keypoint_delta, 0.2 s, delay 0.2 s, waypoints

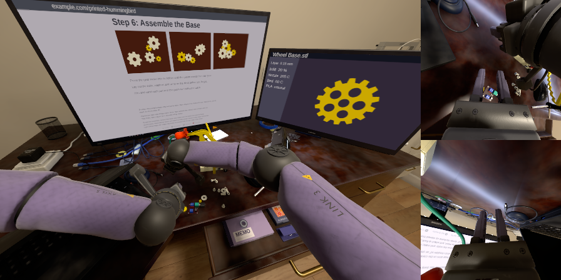R -138 369 366, -34 80 50, -42 34 -84, 16. L -104 352 253, -8 62 78, 80 -42 42, 21. Head -15 34. Camera 421, 0 57 82, 100 0 0

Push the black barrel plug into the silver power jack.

R494518521447507451450486445 L451483485564498487549475529
